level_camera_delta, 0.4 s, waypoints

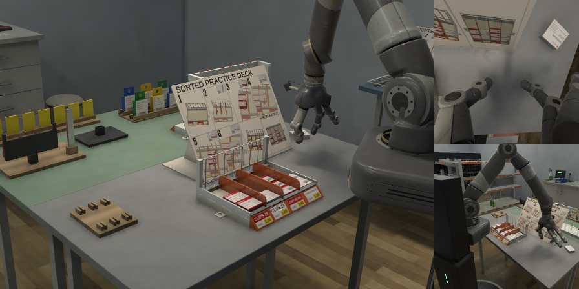R 311 595 1602, 0 99 14, 69 -10 72, 57, tips 0 -41 175, 30 125 157, 0 39 178, -30 123 159. Base. Camera 680, 1 37 93, 100 -3 0

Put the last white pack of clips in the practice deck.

R504500594498435507501t500500500i500500500m500500500r500502498
